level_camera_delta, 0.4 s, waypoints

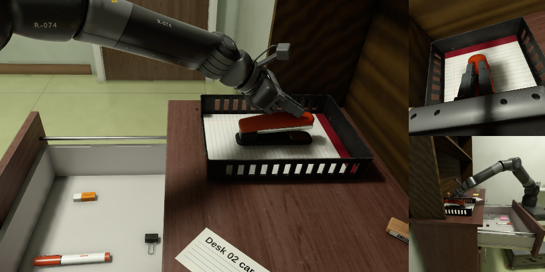R 219 396 636, 83 55 6, 7 0 -100, 9. Camera 720, 2 60 80, 100 -4 0

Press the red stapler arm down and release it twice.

R482445498499500503553
